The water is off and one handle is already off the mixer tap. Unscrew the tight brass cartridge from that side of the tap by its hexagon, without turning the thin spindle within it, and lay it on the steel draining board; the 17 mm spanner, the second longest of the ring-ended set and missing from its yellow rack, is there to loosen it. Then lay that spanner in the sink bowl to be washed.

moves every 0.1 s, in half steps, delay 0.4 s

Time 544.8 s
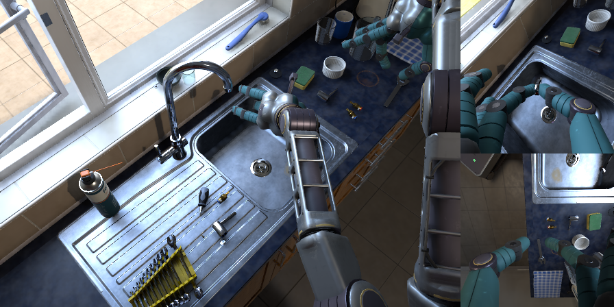C557 R625705456500600500430500571034t500468732i537660710m500530734r463662709e594619347 L534750453491568573597524490000t500515731i537387734m500490733r463382734e555689278

L504566493502500501500e510550512
L503556490e513542511
Re492510516 L500546482497500501500e506530505
L495538470495500502500
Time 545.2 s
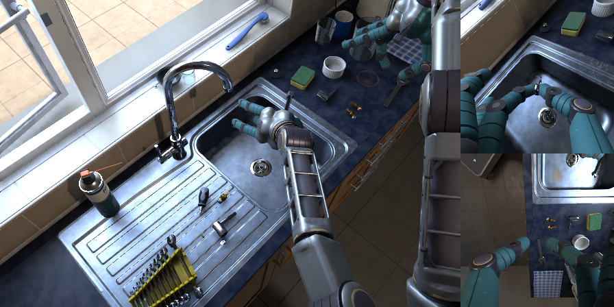C557 R625705456500600500430500571034t500468732i537660710m500530734r463662709e594619347 L534767454490566574597524491000t500515731i537387734m500490733r463382734e553695278

L488528461495498502500
L488540447490498502500
L488542449487498503500
L488546453486498502500
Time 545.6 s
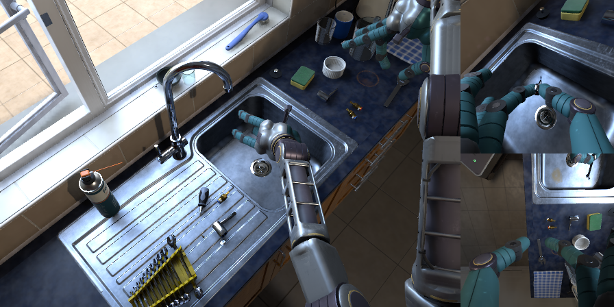C557 R625705456500600500430500571034t500468732i537660710m500530734r463662709e594621347 L534782452490567574596525490000t500515731i537387734m500490733r463382734e553701278

L488552458484498501500
L488554461483498503500
L488556465485498504500
L488554470486498502500
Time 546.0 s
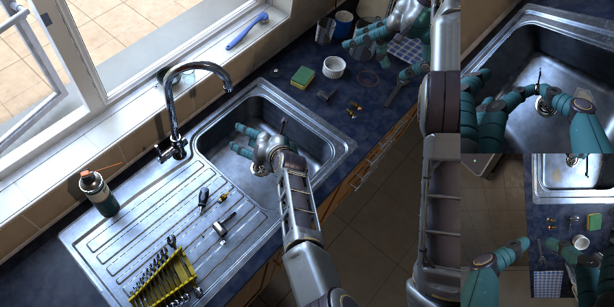C557 R625705456500600500430500571034t500468732i537660710m500530734r463662709e593620348 L530791442488571570596526490000t500515731i537387734m500491733r463382734e546695275

L489554477487498503500
L491550482487498503500
L495542488490498502500
L496534491492498503500
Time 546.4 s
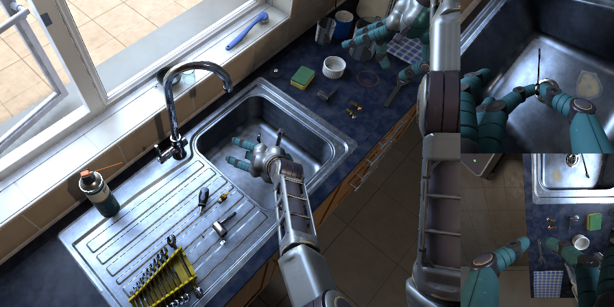C557 R625705456500600500430500571034t500468732i537660710m500530734r463662709e593620348 L527803435486577563596526489000t500516731i537387734m500491733r463382734e545700275

L496528494
L498524495496498503500
L498518495496498503500
L501510494496500503500
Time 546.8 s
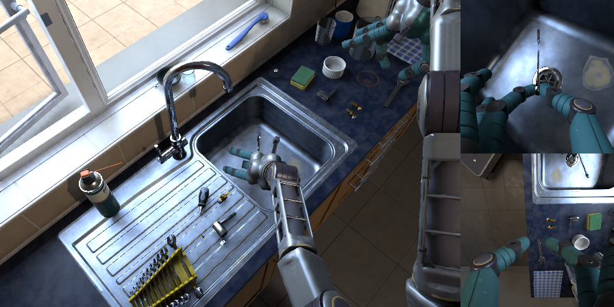C557 R625705456500600500430500571034t500468732i537660710m500530734r463662709e593620348 L524814432485581556596526488000t500516732i537387734m500491733r463382734e549710277

hold
Li500501500r500503501
hold
L503502495r500503500
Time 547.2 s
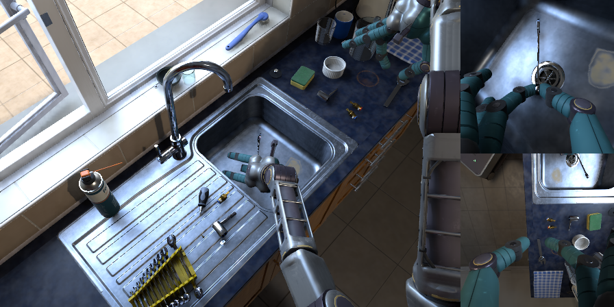C557 R625705456500600500430500571034t500468732i537660710m500530734r463662709e593620348 L523820432484582554596526489000t500516732i537387734m500491733r463382734e551715278

Lr500503500
L504500493r500503500
hold
hold
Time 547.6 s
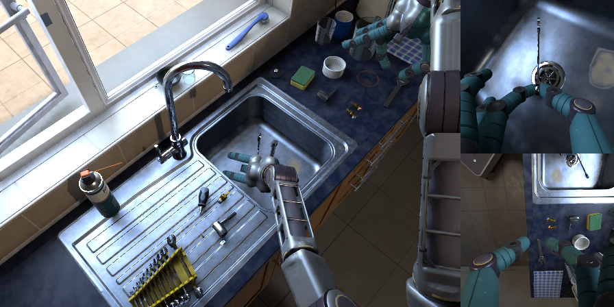C557 R625705456500600500430500571034t500468732i537660710m500530734r463662709e593620348 L523820432484582554596526489000t500516732i537388734m500491733r463384734e552715278

hold
hold
hold
R503494495
hold
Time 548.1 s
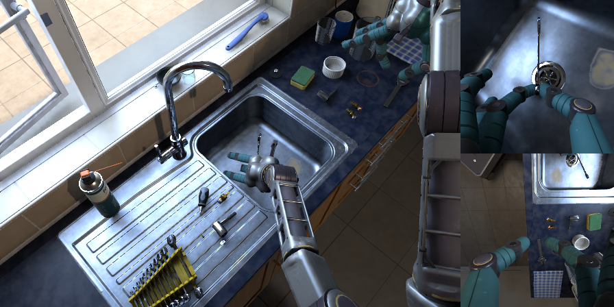C557 R625705456500600500430500571034t500468732i537660710m500530734r463662709e593620348 L523820432484582554596527489000t500516732i537388734m500491733r463388734e552715278

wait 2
Lt500508499m500495500
Lt500507498
hold
Lt500508498m500495499
Lt500511501m500495500
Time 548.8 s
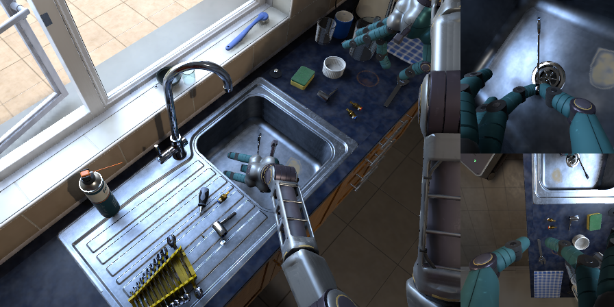C557 R625704456500600500430500571034t500468732i537660710m500530734r463662709e593620347 L523820432484582554596527489000t500516731i537388734m500491733r463388734e552715278

Lt500515503m500494500
L504500491t500518506m500491502
Lt500513506
Lt500507505
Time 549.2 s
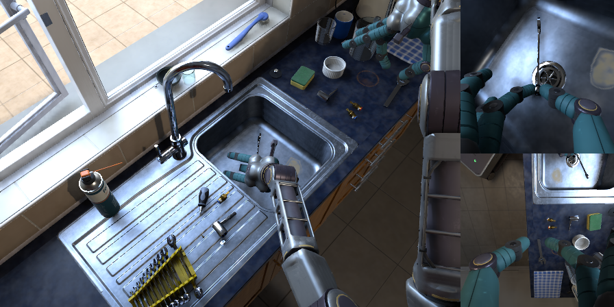C557 R625704456500600500430500571034t500468732i537660710m500530734r463662709e593620347 L523820432483582554596527489009t500521727i537388734m500484732r463388734e552715279

Lt500501504
Lt500497503m500500501
Lt500497503
L504504491t500498502
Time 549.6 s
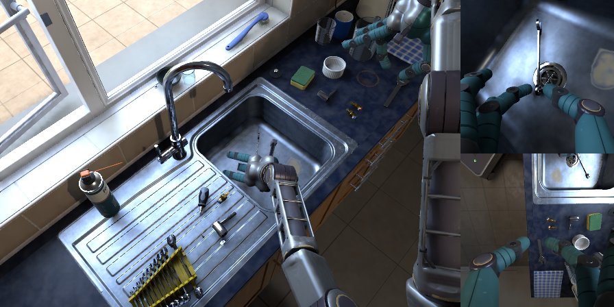C557 R625704456500600500430500571034t500468732i537660710m500530734r463662709e593620347 L522819432483582554596527489024t500528730i537388734m500476734r463388734e552715279

L507498490t500501501
R502496496 L513492488t500504499
L521490488t500507498
L528492489t500507498
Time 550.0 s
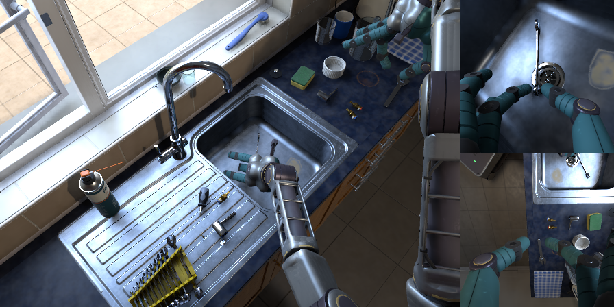C557 R625704456500600500430500571034t500468732i537660710m500530734r463662709e593620347 L523819432484582554596526489019t500523733i537388734m500475735r463388734e552715279

L530494490t500507498
L529492492t500507499
Re496512516 L520484492t500505500e513492506
L508474488t500500502e504486504
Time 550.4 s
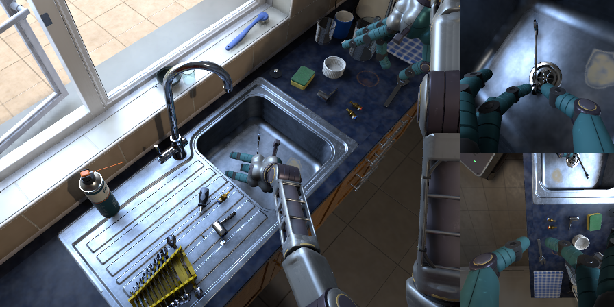C557 R625704456500600500430500571034t500468732i537660710m500530734r463662709e593620347 L526819431483583554596527489022t500525731i537388734m500475735r463388734e551711278

L504454484t500498502m500499500e495466497
L505442478e487456491
R502496496 L508432475498500499500
L505424476t500499500
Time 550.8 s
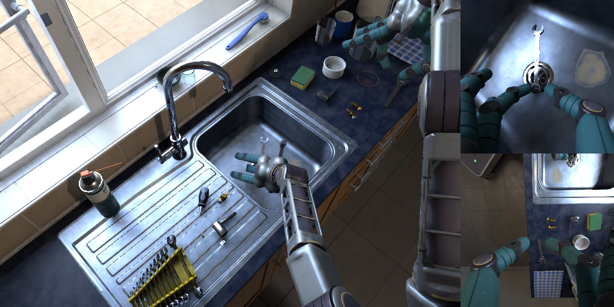C557 R625705456500600500430500571034t500468732i537660710m500530734r463662709e593619348 L530817430483582554596527488028t500531730i537388734m500475735r463388734e551705278

L504412479
L501404480
L498394481
L496388482e493452483
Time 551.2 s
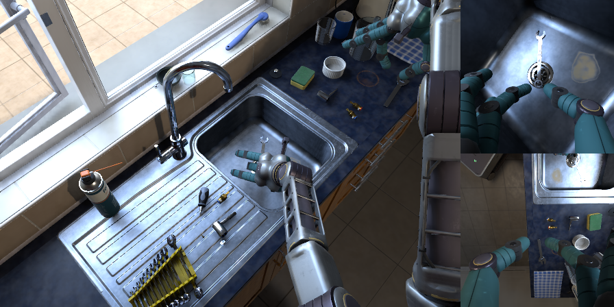C557 R625704456500600500430500571034t500468732i537660710m500530734r463662709e593620348 L531804426483582555596527489026t500529732i537388734m500474735r463388734e547690274

L495384484e496454482
L498384486e497460483
L496384485e497464483
L495386484e501466485
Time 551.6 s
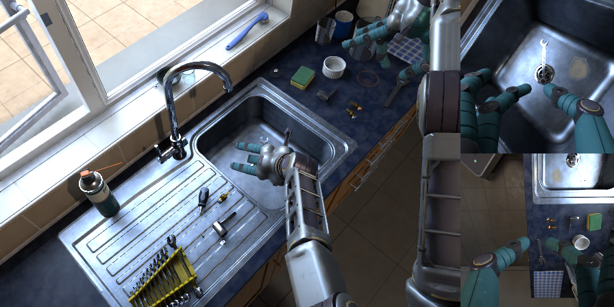C557 R625704456500600500430500571034t500468732i537660710m500530734r463662709e593620348 L530783422483582554595528489026t500529732i537388734m500474735r463388734e543675268

L494388486
L496398487
L498420490
L500448491
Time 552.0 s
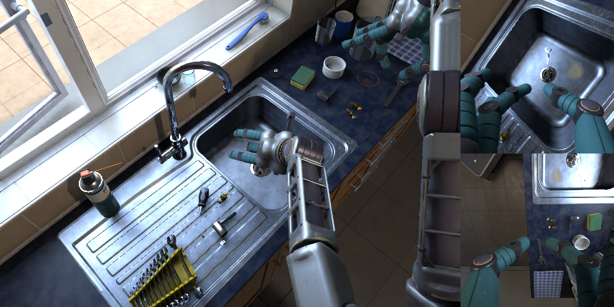C557 R625704456500600500430500571034t500468732i537660710m500530734r463662709e593620348 L529759419483582554595527489026t500529732i537388734m500474735r463388734e542663262

L502474496
L501488498
hold
L504496497
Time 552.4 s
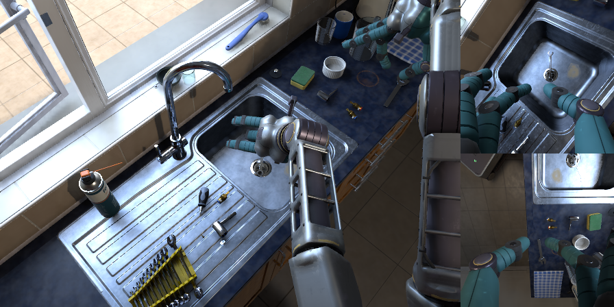C557 R625704456500600500430500571034t500468732i537660710m500530734r463662709e593620348 L528744417483583554596527488026t500529732i537388734m500474735r463388734e542658259

hold
hold
hold
L504496496
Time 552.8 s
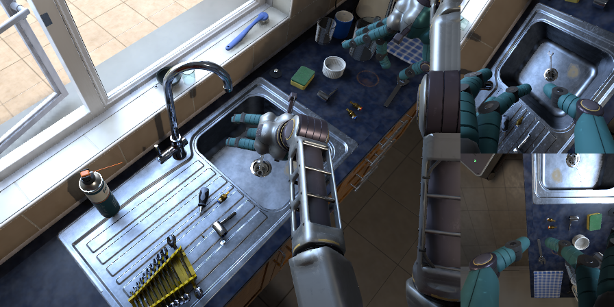C557 R625704456500600500430500571034t500468732i537660710m500530734r463662709e593620348 L527742417483583553596527488026t500529732i537388734m500474735r463388734e542657259

hold
L504494497
hold
hold
hold
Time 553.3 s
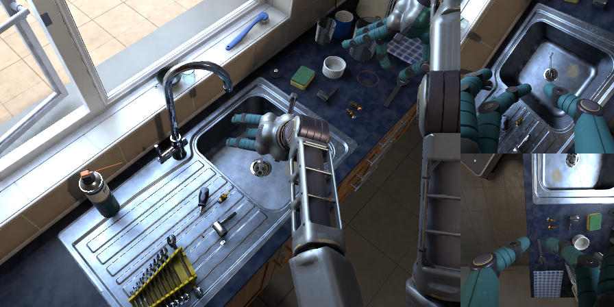C557 R625704456500600500430500571034t500468732i537660710m500530734r463662709e593620348 L528742416483583553596527488026t500529732i537388734m500474735r463388734e542656258

hold
hold
hold
L502496496
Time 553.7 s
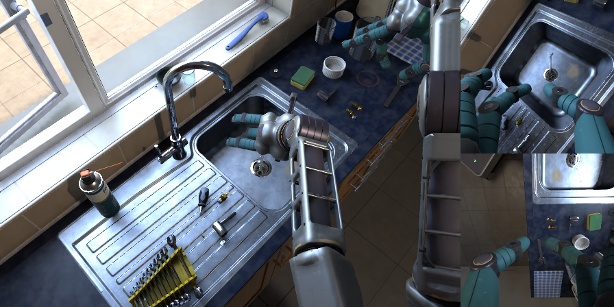C557 R625704456500600500430500571034t500468732i537660710m500530734r463662709e593620348 L528742417483583553596527488026t500529732i537388734m500474735r463388734e542657258

hold
hold
hold
hold
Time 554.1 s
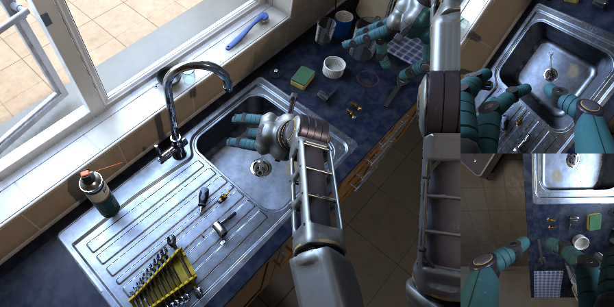C557 R625704456500600500430500571034t500468732i537660710m500530734r463662709e593620348 L528742417483583553596527488026t500529732i537388734m500474735r463388734e542657258

hold
hold
hold
hold
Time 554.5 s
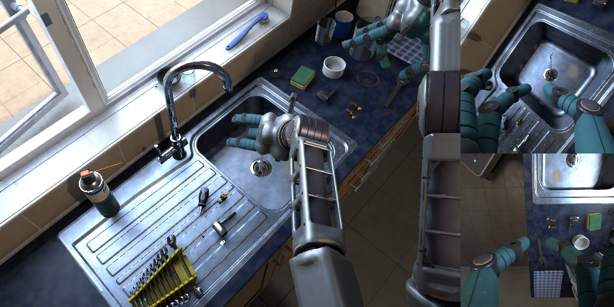C557 R625704456500600500430500571034t500468732i537660710m500530734r463662709e593620348 L528742416483583553596527488026t500529732i537388734m500474735r463388734e542657258

done
